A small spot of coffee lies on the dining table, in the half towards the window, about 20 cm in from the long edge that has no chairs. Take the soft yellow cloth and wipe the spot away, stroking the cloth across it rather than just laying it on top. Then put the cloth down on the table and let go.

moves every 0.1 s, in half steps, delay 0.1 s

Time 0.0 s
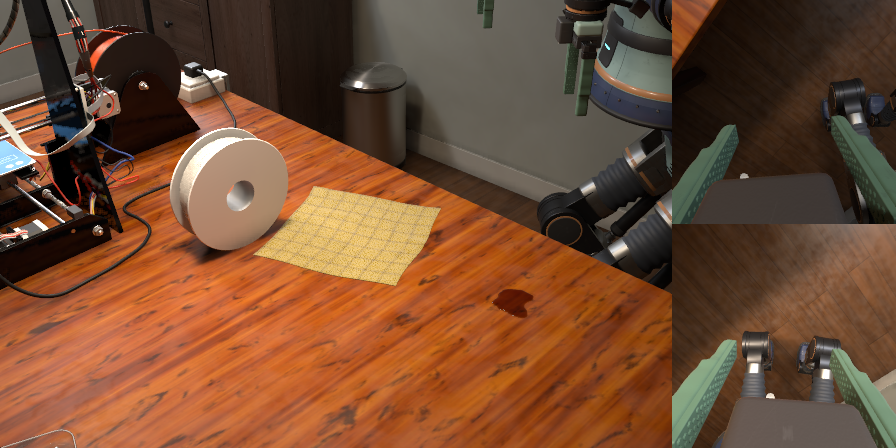C533 R565635638500600499502501600080e592585703 L593645560500600500502500600080e653595522

hold
L486502495500498502500
L461506488498494506500
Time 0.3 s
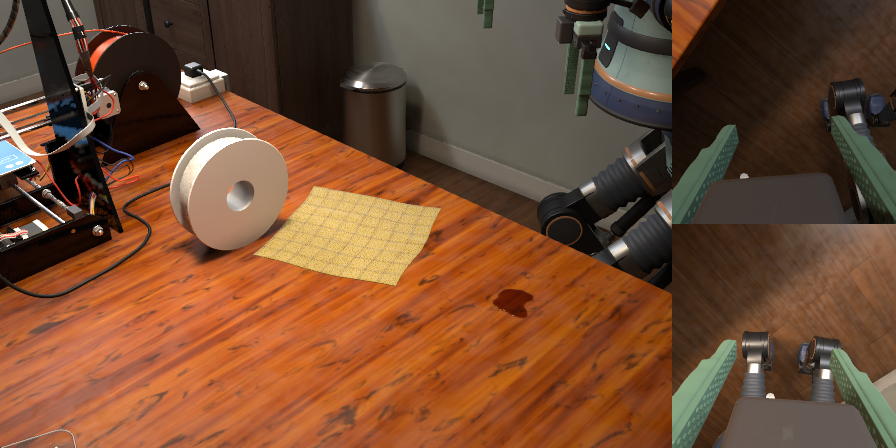C533 R565635638500600499502501600080e592585703 L592646559500600500501500600080e653595522

L435510478497492510500
L412514471497490514500
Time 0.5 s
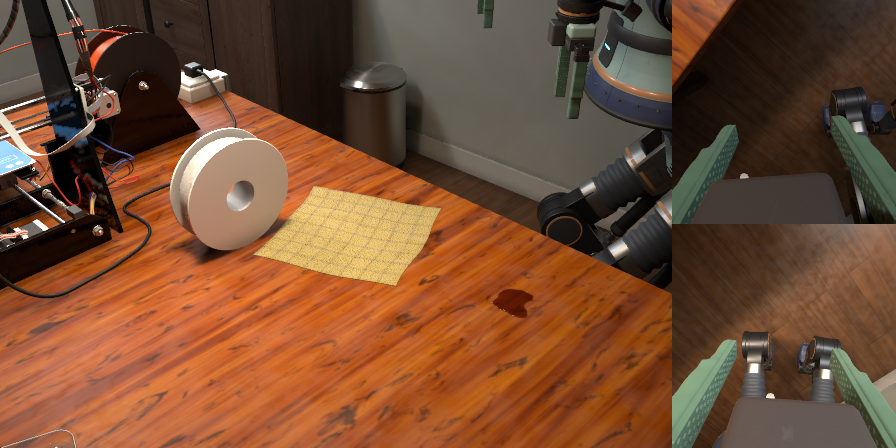C533 R565635638500600499502501600080e592585703 L585647557496600499498501600080e650592523

L400516465499490514500
L394516464497490516500
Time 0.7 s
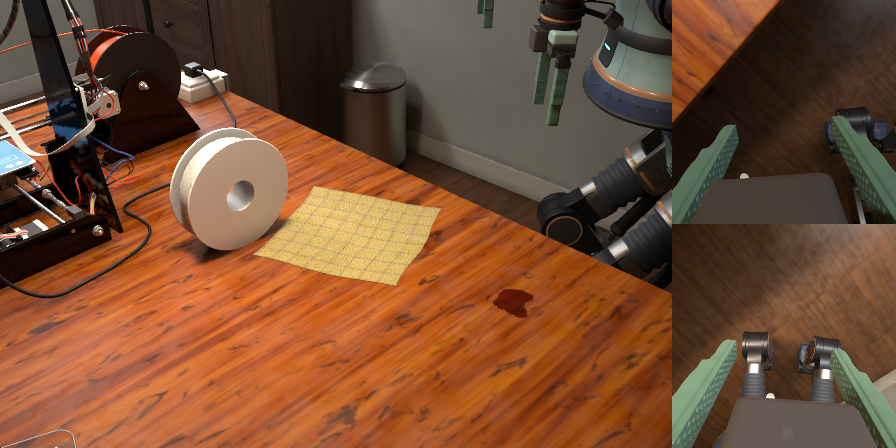C533 R565635638500600499502501600080e592585703 L575648553492600498494501600080e645589526

L392516464497488518500
L392514464497486518500
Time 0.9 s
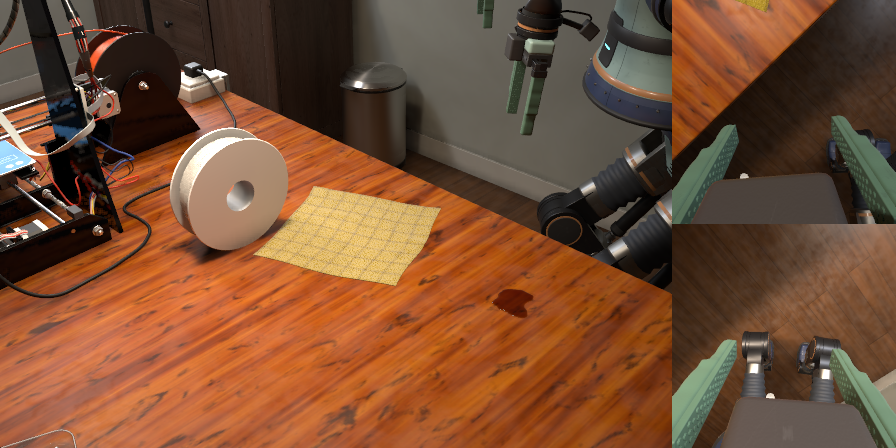C533 R565635638500600499502501600080e592585703 L563650549486599497489502599080e638586528

L394514464497486518500
L394514464495488518500
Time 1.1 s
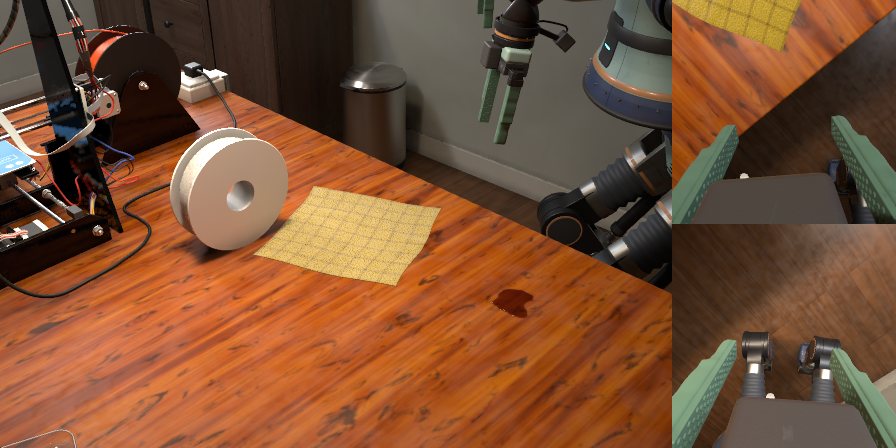C533 R565635638500600499502501600080e592585703 L551652545480598495483502599080e631585531

L394516464495488518500
L394516464497486520500
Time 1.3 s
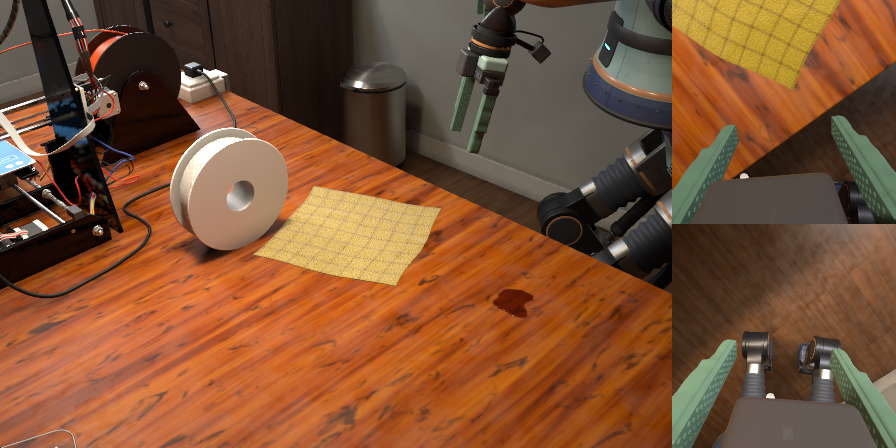C533 R565635638500600499502501600080e592585703 L540654542475596492479503598080e624585534

L392518464497486520500
L396524464497488518500
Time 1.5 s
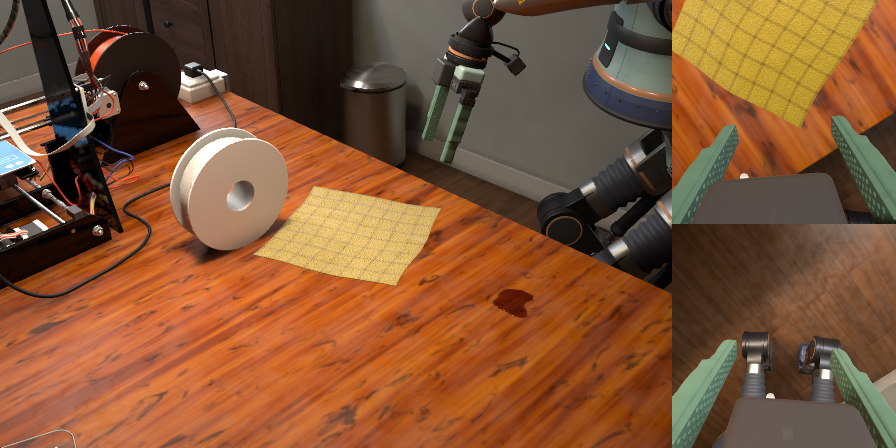C533 R565635638500600499502501600080e592585703 L528656537469594489473502596080e616587538

L406538467497488516500
L418554470497488516500
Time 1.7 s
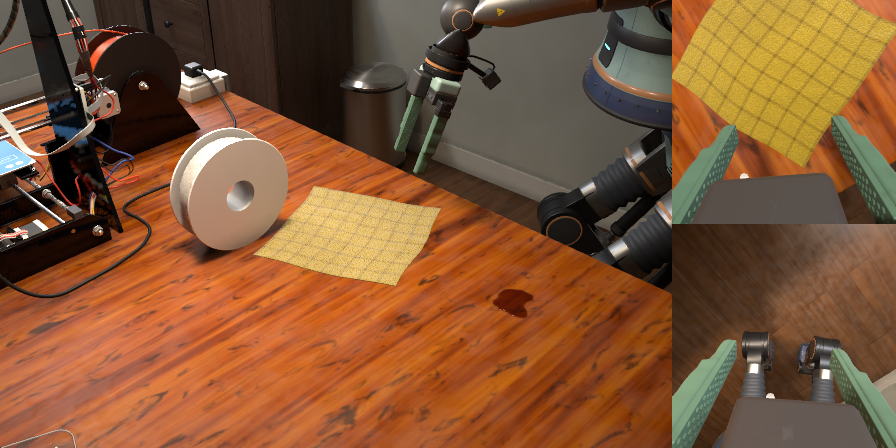C533 R565635638500600499502501600080e592585703 L517660534464592487469501595080e609591542

L443556479497490514500
L469546490497492514500
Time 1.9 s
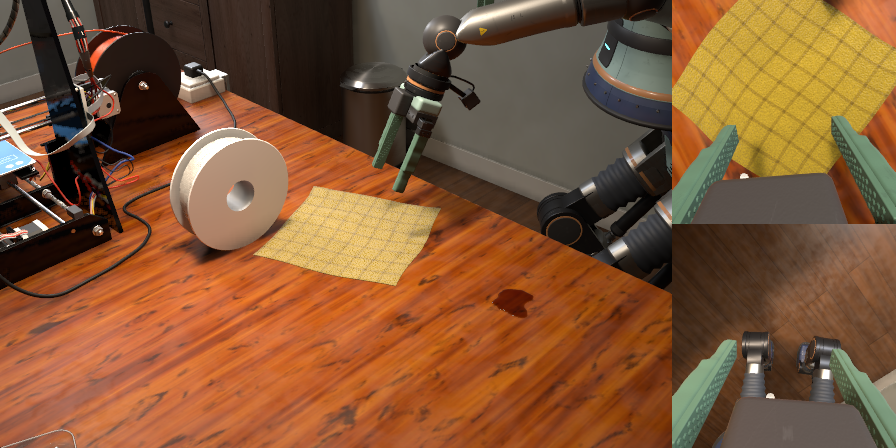C533 R565635638500600499502501600080e592585703 L510666531460590485465501594080e604596544

L488528495499494510500
L496512498
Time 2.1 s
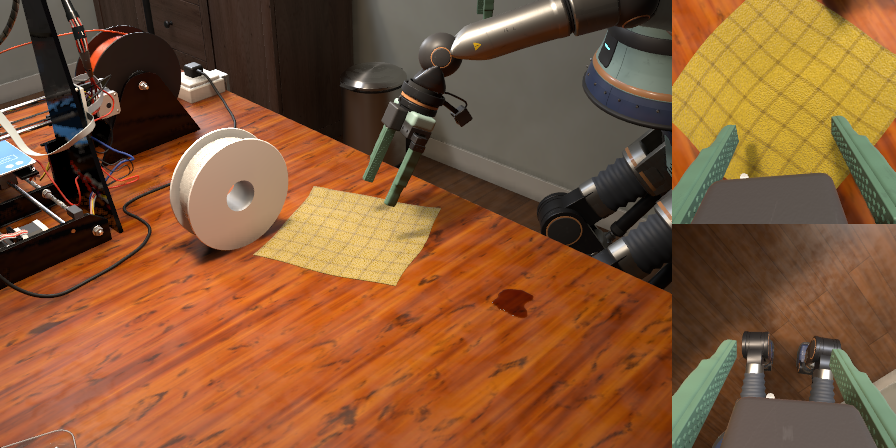C533 R565635638500600499502501600080e592585703 L509669531457589483463500593080e603597544

hold
hold
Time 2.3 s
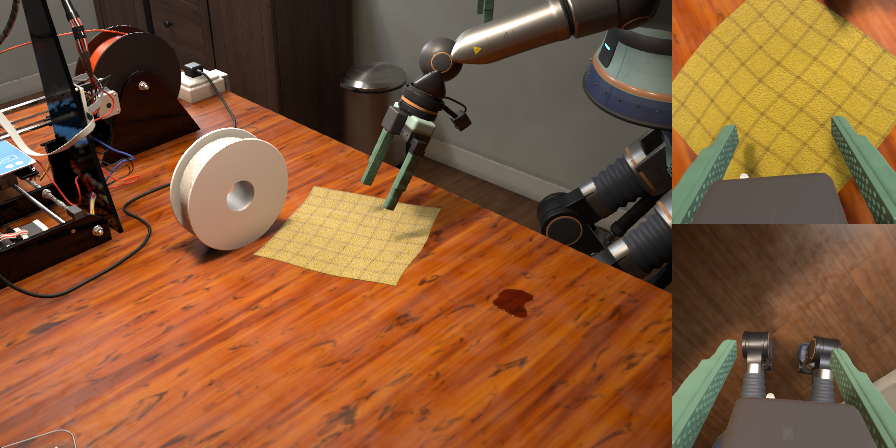C533 R565635638500600499502501600080e592585703 L509670531457589483463500593080e603597544

L502502500
L502518500
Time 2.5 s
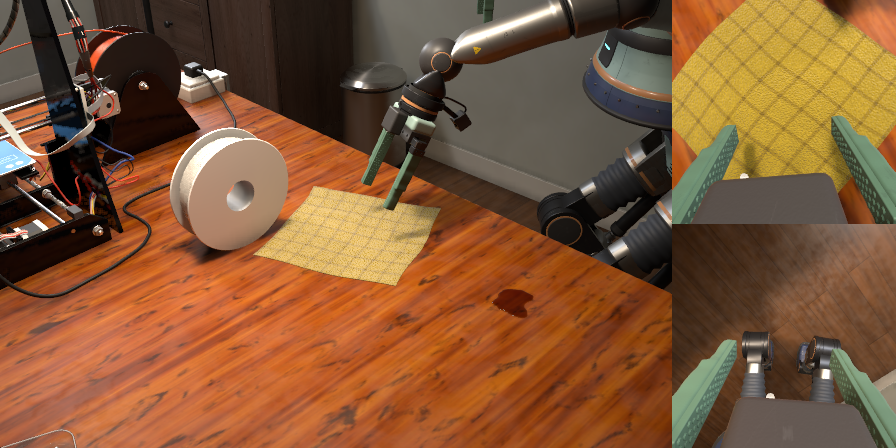C533 R565635638500600499502501600080e592585703 L509670531457588483463500593080e603597544

L500536500
L500546498
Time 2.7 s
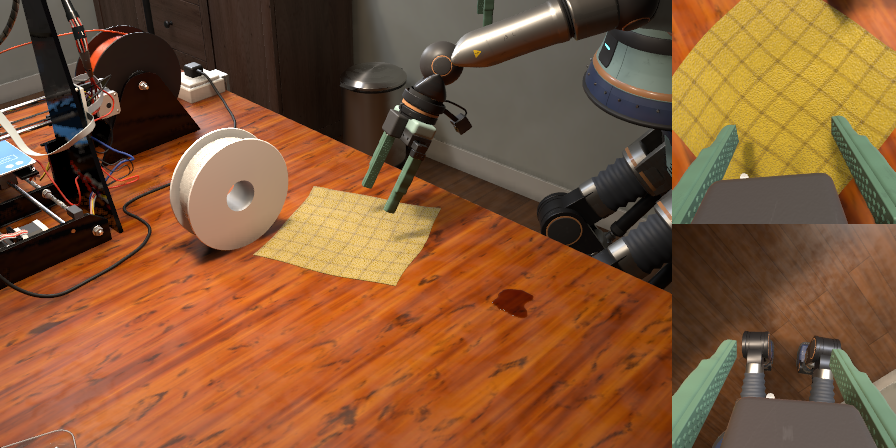C533 R565635638500600499502501600080e592585703 L509674531457589483463500593080e602599544

L500542500500500502500
L500534500
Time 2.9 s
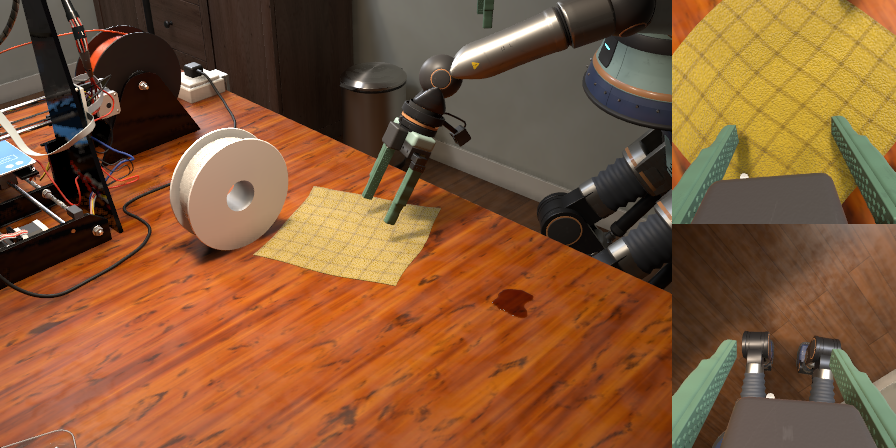C533 R565635638500600499502501600080e592585703 L509679531456588483463500593080e602601544

L500526500
L500518500
